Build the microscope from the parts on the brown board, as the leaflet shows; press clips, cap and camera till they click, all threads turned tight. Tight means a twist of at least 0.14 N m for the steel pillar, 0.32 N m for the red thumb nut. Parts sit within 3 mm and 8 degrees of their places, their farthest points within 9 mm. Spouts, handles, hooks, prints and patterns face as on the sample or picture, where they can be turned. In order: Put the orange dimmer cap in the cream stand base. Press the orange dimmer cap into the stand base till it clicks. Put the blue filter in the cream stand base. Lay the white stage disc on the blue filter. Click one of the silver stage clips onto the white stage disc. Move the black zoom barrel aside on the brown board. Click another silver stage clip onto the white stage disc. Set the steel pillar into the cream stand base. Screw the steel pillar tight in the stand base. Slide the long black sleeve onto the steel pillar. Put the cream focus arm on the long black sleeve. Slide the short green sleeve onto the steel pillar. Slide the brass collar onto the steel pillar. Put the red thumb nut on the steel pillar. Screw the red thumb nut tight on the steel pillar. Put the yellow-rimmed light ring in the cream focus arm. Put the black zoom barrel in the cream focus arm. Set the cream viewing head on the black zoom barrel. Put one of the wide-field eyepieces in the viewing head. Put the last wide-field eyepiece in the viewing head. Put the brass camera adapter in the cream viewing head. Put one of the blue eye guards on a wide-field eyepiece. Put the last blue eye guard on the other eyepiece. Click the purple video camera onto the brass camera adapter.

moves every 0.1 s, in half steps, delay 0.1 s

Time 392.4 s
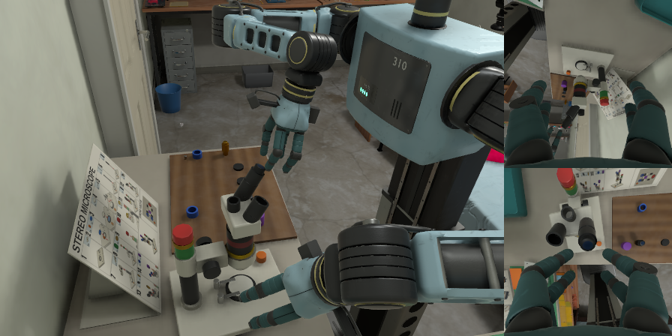C536 R513610409476597491484505599040t519472631i519528631m481528631r481472631e489564481 L516618335475584549411500454112t519566631i519434631m481434631r481566631e606563309

R467456549511480493500e500460562
R448486577514474490500e501486588
R439526590517470489500
R439562595518468487500
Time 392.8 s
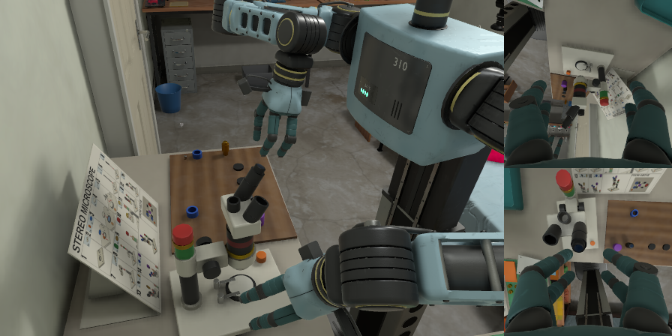C536 R507605417480598495472500596041t519471631i519529631m481528631r481472631e489561493 L516618335475584549411500454112t519566631i519434631m481434631r481566631e606563309

R444582592518468487500
R455588592518468487500
R466590596518470487500
R478592599516470487500
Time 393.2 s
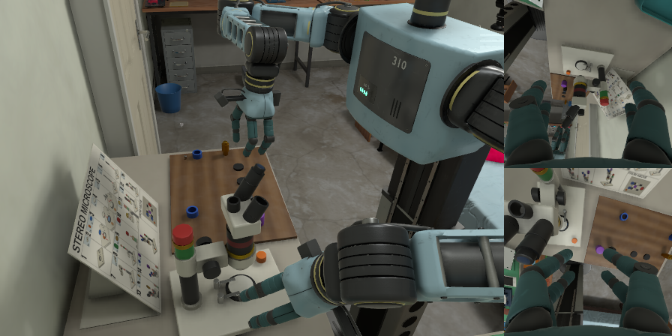C536 R498618433488599502455493589041t519471631i519529631m481528631r481472631e492569509 L516618335475584549411500454112t519566631i519434631m481434631r481566631e606563309

R490592601514468486500
R502592603514468486500
R513592603512468485500
R519594599513468483500
